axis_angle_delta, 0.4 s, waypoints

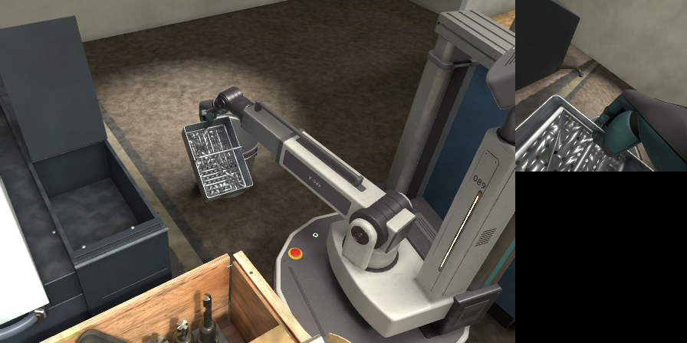R 346 -714 423, 11 -11 -99, 18 -98 13, 0, tips 16 40 121, 22 53 121, 4 54 122, -12 52 119, -28 52 107. Camera 708 667 1455, -30 -69 -66, -94 34 6

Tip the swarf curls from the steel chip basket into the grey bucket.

position: -4.1 -6.3 7.0; rotation: -0.95 -0.19 -0.26 8.6; thumb: 0.2 3.1 -1.8; index: -0.3 -2.0 -1.0; middle: 0.0 -1.0 -0.5; ring: 0.0 -0.4 -0.2; little: 0.0 0.0 -0.1
